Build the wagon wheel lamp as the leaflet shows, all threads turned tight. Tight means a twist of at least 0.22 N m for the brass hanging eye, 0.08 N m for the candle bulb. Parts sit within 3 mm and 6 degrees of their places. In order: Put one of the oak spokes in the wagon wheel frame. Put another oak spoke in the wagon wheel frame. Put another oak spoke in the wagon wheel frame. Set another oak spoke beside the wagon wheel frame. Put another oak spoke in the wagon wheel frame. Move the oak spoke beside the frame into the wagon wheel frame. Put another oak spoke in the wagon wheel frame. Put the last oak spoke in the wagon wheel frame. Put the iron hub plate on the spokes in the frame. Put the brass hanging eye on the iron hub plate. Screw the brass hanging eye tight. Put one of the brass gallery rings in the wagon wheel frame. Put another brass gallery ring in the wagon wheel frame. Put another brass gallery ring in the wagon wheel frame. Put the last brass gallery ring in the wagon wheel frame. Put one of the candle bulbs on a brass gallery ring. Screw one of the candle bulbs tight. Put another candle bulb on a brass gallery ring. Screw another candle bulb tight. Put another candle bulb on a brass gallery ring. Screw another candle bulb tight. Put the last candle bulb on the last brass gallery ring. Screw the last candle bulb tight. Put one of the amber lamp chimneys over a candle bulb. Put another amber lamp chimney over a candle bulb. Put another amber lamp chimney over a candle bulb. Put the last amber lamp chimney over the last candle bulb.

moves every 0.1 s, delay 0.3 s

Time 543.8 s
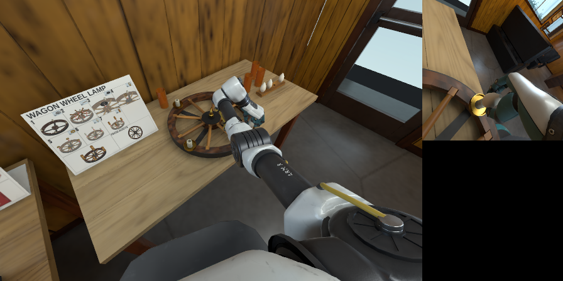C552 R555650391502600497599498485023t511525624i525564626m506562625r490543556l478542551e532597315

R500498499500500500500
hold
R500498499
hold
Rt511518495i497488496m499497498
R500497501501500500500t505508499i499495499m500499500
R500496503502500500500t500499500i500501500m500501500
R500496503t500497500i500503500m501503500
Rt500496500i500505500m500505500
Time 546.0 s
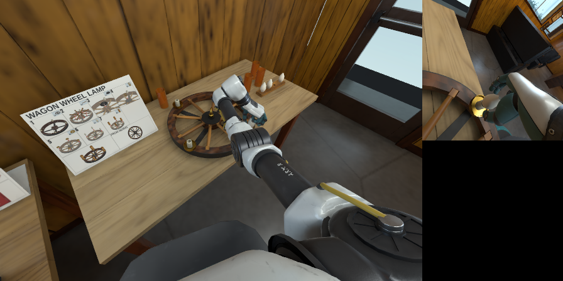C552 R555648391502600498599498485048t515515624i524578625m506578626r490541565l478540558e532596315

R543485497500475501500
R548494496500470500500
R548496496501468500500
R546496496501469500500
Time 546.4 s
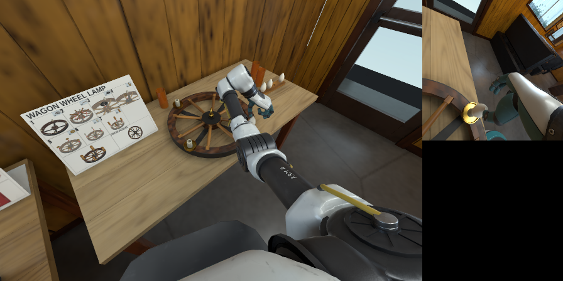C552 R562636391502600498600498497047t515516624i524578625m506578626r490540566l479540559e538601313

R544495497501472500500
R537495497500478500500
R530496497500484500500
R517497498500491500500
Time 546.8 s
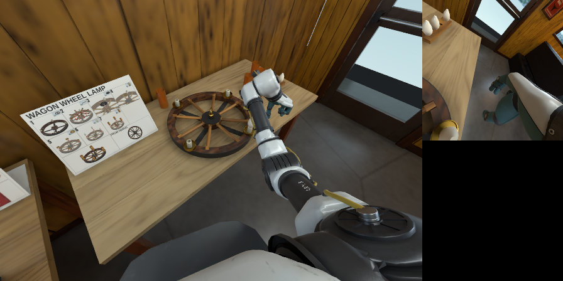C552 R583635390502600499590499543047t515516624i524578625m506578626r490540566l479540559e563612301

hold
R500498499
hold
hold
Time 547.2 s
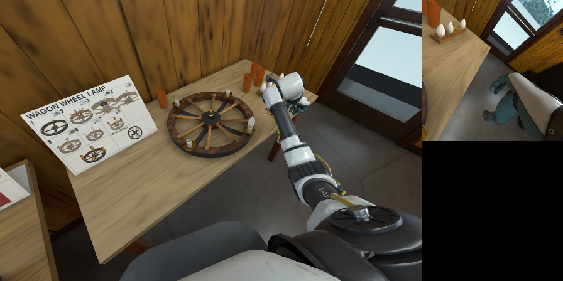C552 R593634390502600499580499560047t515516624i524578625m506578626r490540566l479540559e573611298

B501499501
B505493506
B511484513
B517474520
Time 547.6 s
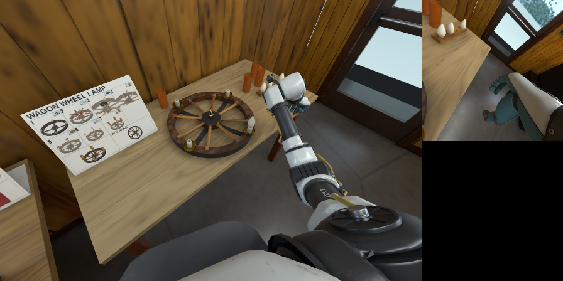C552 R593634389502600500580499560047t515516624i524578625m506578626r490540566l479540559e574611298

B524466526
B529459532
B533454536
B536450540
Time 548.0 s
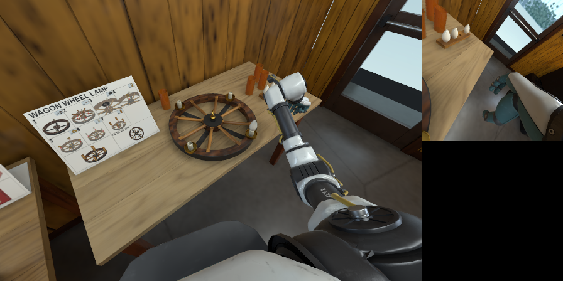C552 R595634390502600500580498560047t515516624i524578625m506578626r490540566l479540559e576611303

B537449541
B538448542
B537450541
B535452540
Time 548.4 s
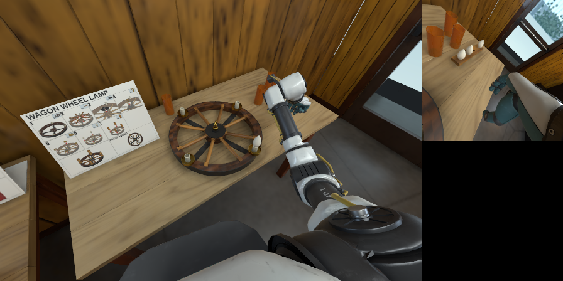C552 R594635390502600500580499560047t515516624i524578625m506578626r490540566l479540559e575611302

B531456536
B527462530
R498495496501500500500 B523468525
B517477519
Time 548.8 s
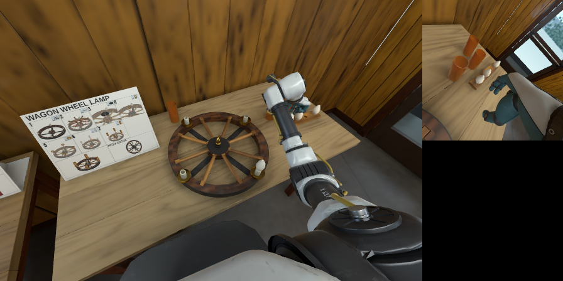C552 R593635389502600499580499560047t515516624i524578625m506578626r490540566l479540559e573611297

B510486511
hold
hold
R499497497
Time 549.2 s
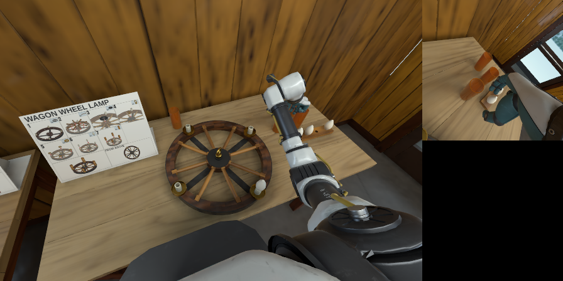C552 R592635388501600500580499560047t515516624i524578625m506578626r490540566l479540559e573611296

hold
hold
hold
hold
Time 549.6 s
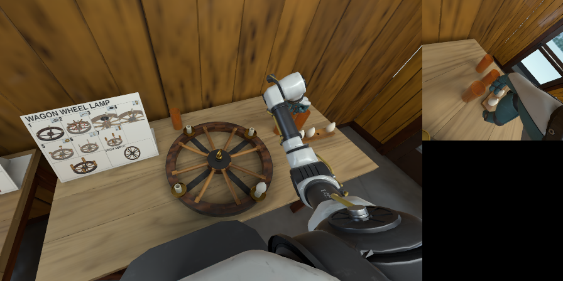C552 R593634389502600500580498560047t515516624i524578625m506578626r490540566l479540559e574612297

hold
hold
hold
hold
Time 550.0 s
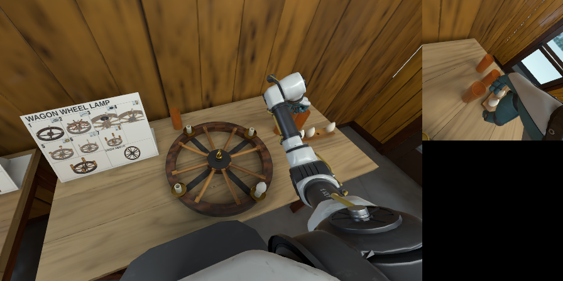C552 R593635389501600500580499560047t515516624i524578625m506578626r490540566l479540559e574611297

R512503499500494500500
R525509498500488500500
R537514497500480500500
R542516496500473501500
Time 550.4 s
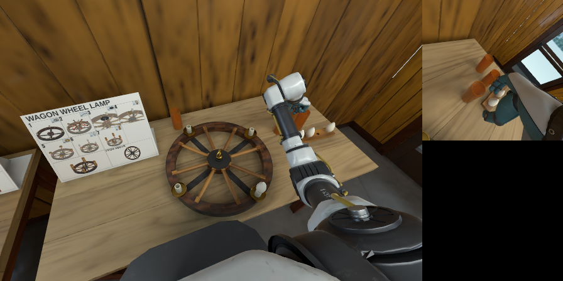C552 R593635390501600500580499561047t515516624i524578625m506578626r490540566l479540559e576611297

R545516496500469501500
R544516496500469501500
R543515497500470501500
R541515497501473501500
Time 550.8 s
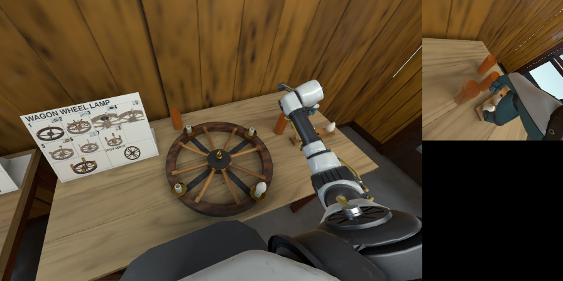C552 R606640389501600499562500578047t515516624i524578625m506578626r490540566l479540559e590608290

R535512498501479500500
R526509498501486500500
R514504499501493500500
hold
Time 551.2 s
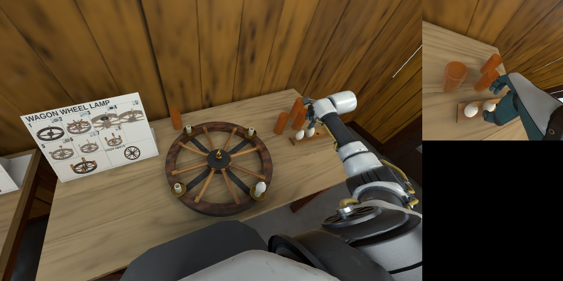C552 R625648388500600499522501597047t515516624i524578625m506578626r490540566l479540559e604596286

R500498498
hold
hold
hold
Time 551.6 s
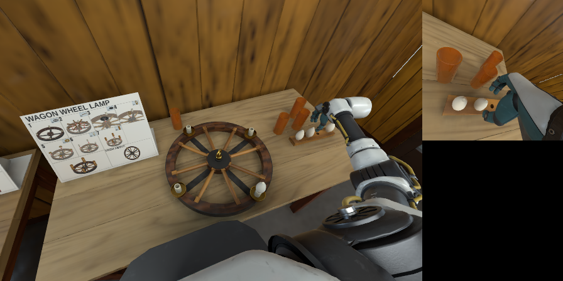C552 R631650388500600500513500599047t515516624i524578625m506578626r490540566l479540559e603595287

R498498499
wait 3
R498508499
R498519499
R498526499
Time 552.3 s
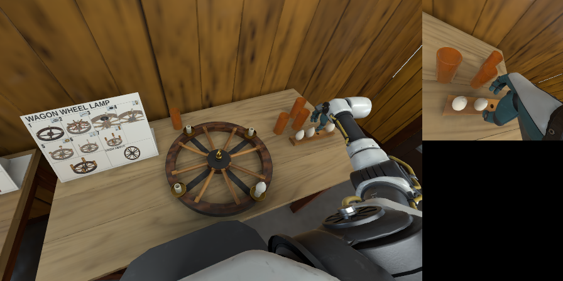C552 R631650388500600500514500599047t515516624i524578625m506578626r490540566l479540559e604595287

R499525498
R499522498
R498516498
R498508499
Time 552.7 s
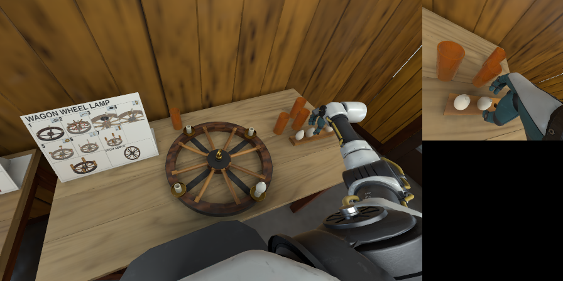C552 R630657388500600500513500599047t515516624i524578625m506578626r490540566l479540559e600598289

hold
hold
hold
hold
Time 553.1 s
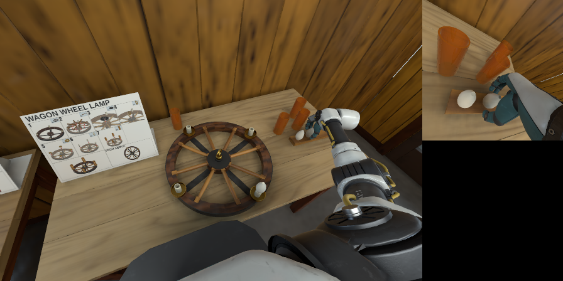C552 R630665388500600500513500599047t515516624i524578625m506578626r490540566l479540559e595600292

hold
R500497497
hold
R499497498
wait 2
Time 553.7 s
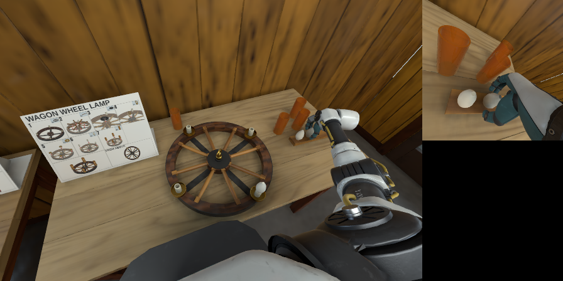C552 R631665388500600500513500599047t515516624i524578625m506578626r490540566l479540559e596600291

hold
Rt500505500i500495500m500494500
hold
Rt500505500m500494500
Rt500504500i500496500m500494500
Rt500504500i500496500m500494500
Rt500504500m500494500
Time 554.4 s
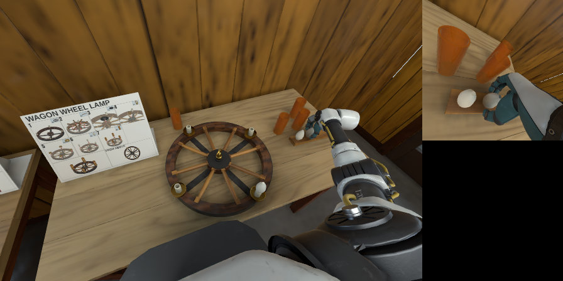C552 R630665388500600500514500599039t515520624i524574625m506573626r490540566l479540559e596600291

Rt500505500i500496501m500494500
Rt500500499i500496501m500499500
Ri500495500m500500499
Ri500493500
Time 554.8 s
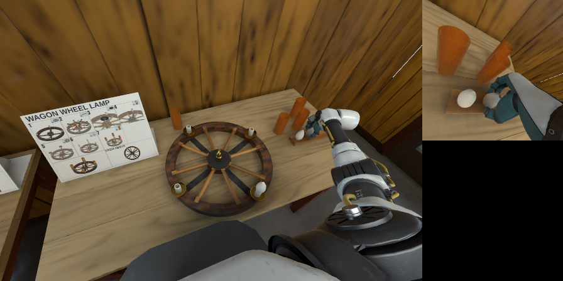C552 R630665388500600500513500599030t515523625i524570625m506567626r490540566l479540559e596600291

Rt500506500i500497499m500496499
Rt501512499i499496499m500494499r500501498l500500498
Rt501510499i499498499m500495499r500500497
Rt501510498i499497499l500500497
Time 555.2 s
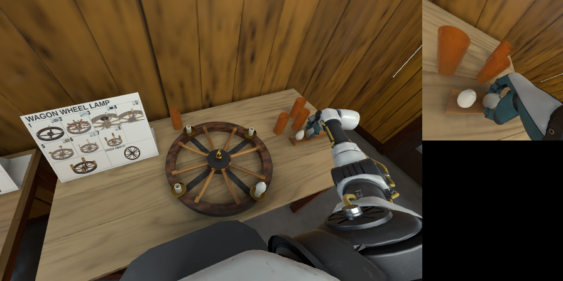C552 R630665388500600500513500599030t515522624i524566626m506566625r490540566l479540559e596600291

R499490498i499495498m500495498r500500497
R499476498r500500497l501501498
R499460498500495500500r500500497l501501498
R498449498500486500500t501510498r500500497l501501498
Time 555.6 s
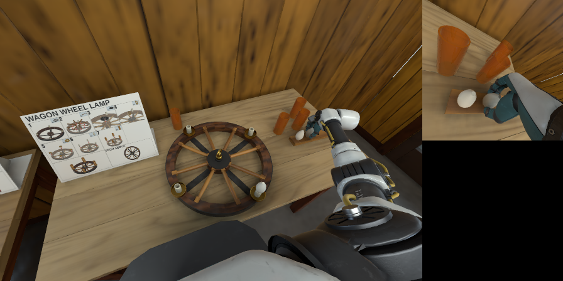C552 R630665388500600500514500599027t515524625i524567626m506565626r490540563l479540557e596600291

R488448498500477500500t501511498m500495498l500500498
R471456498500471500500t501512497m500494498r500501497l500500498
R456470498500468500500t501513497i500494499l500500498
R449483498500466501500
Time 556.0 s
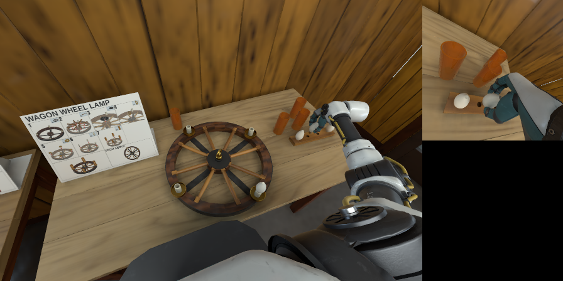C552 R630649388500600500502500600027t515523624i523566625m506565625r490540560l479541554e605592287

R447492498500465501500r499501498l500501498
R447497498499465501500
R448498499500466500500
R448498499500466501500m499493498r500502499
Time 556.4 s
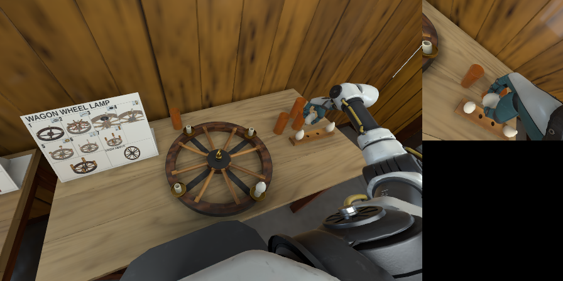C552 R616639388501600500464500593027t516524624i524566626m507565625r490541557l479541552e607589288

R449498498500466501500
R449498498500466500500
R448498497500466500500
R445498497500466500500
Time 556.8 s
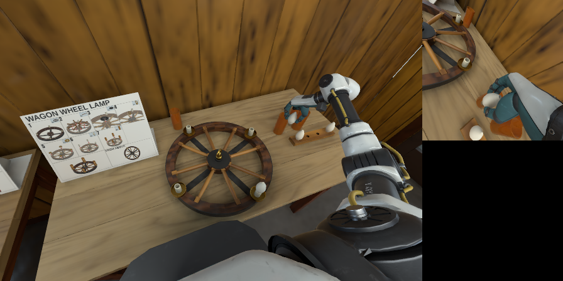C552 R593639387500600500421500562027t516524624i524566626m506565626r490542556l478542551e595594298

R444499498500467500500
R446501498500471500500
R454504497499477500500
R468509497499483500500
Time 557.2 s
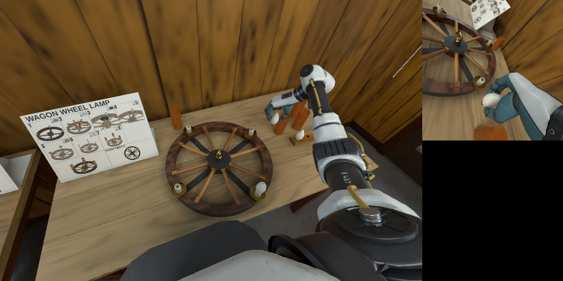C552 R575639387500600500403500525027t516524624i524566626m506565626r490543555l478542551e583595307

R482509497500490500500
R493504497
hold
R499498498500500500500
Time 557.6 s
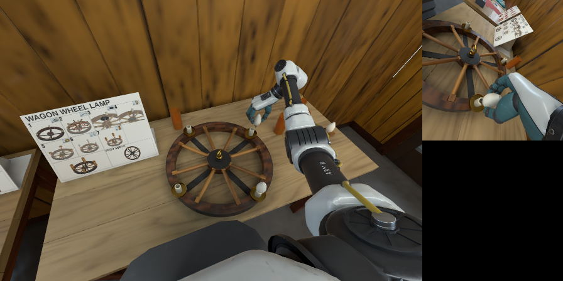C552 R556642387500600499401499489027t516524624i524566626m506565626r490543555l478542551e565592316

hold
hold
hold
R500498498
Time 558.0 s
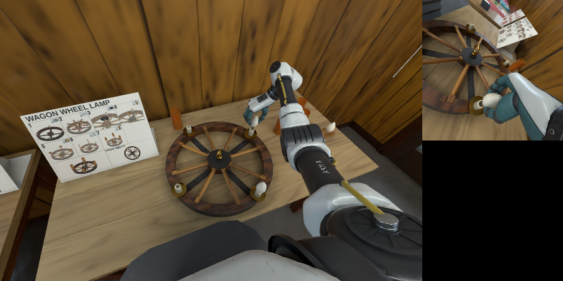C552 R555643387500600500401500487027t516524624i524566626m506565626r490543555l478542551e564593316

R500499498501500500500
R500500498503500500500
R499502498504500501500
R499503498
R499504498
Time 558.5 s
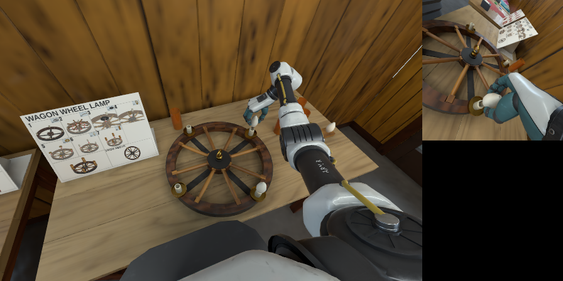C552 R555644387500600500401500487027t516524624i524566626m506565626r490543555l478542551e565594315

R499504498
R499504498
R499504498
R499503498
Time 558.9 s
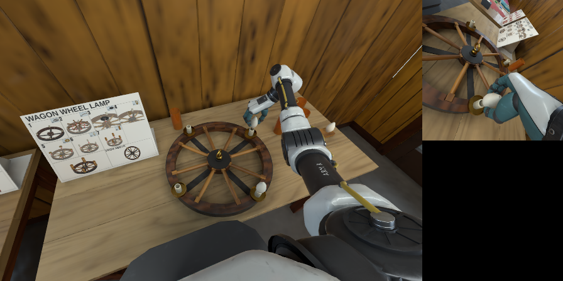C552 R555646387499600503401499487027t516524624i524566626m506565626r490543555l478542551e566595314

hold
R499498498
Rt500512498i498494499m500493497
hold
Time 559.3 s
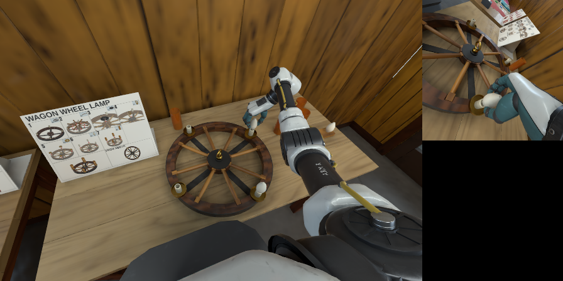C552 R555648387499600503401499487027t516524624i524566626m506565626r490543555l478542551e565595314

hold
R500498498
hold
R500498499500502500500t501514497i499494498m500492497
R500498499500509500500t501515496i499493498m500492496
R500498499500518500500
R501499499500530500500t500515496
R501498499500540501500m500491497
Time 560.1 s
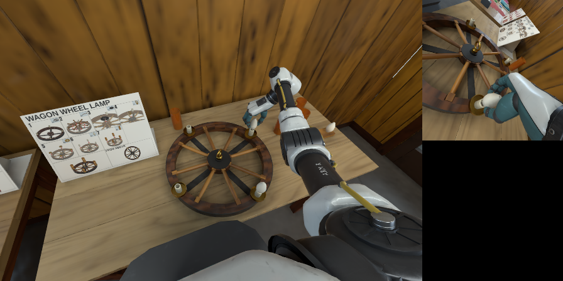C552 R555648387499600503400499491026t516524624i523566626m506565625r490543555l478542551e567596313

R500498498500546502500
R500498499500549502500
R500498499500552502500
R500499499500552502500
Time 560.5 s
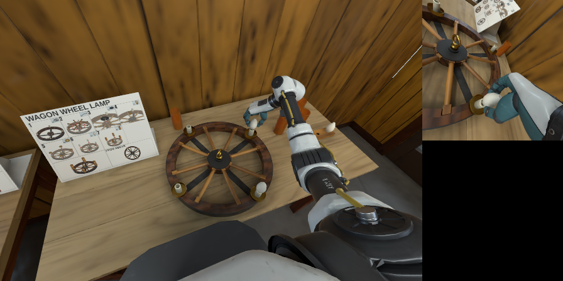C552 R556648387500600503405499533026t516525624i523567626m507565625r490543555l478542551e574605304

R499499499500553502500
R499499499500554501500
R500499499500554501500
R500498499500555501500
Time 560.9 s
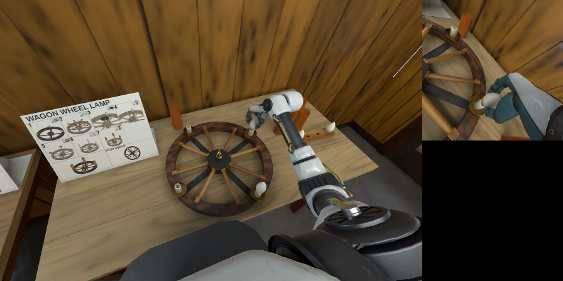C552 R556648387499600502457497590026t515524624i523567626m507565625r490543555l478542551e577617288

R500498499500555501500
R500499499499555501500
R500499499499555501500
R500499499499556501500
